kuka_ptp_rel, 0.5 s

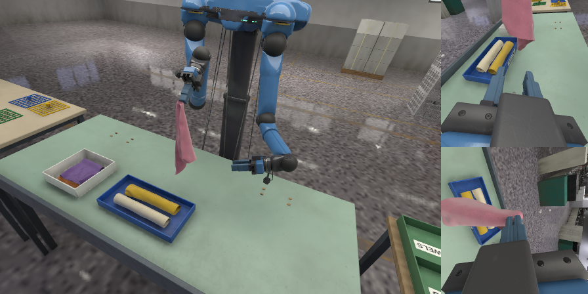R joints -36 21 136 -24 -104 -71, 520 1 477, 81 11 -57, 58 -5 81, 2. L joints 33 11 82 75 -106 -109, 497 241 223, 29 -92 -26, -94 -21 -28, 35. Torso joints 790. Base. Camera 1186 442 824, -76 -30 -58, -42 90 8

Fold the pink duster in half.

R: PTP_REL {A1 -0.06, A2 0.03, A3 -0.04, A4 -0.06, A5 0.00, A6 0.01}
R: GRIP(0.3)
L: PTP_REL {A1 0.04, A2 0.03, A3 -0.06, A4 0.01, A5 -0.03, A6 -0.03}
SET_base({forward 0.0, left -0.3, turn_left -0.01})
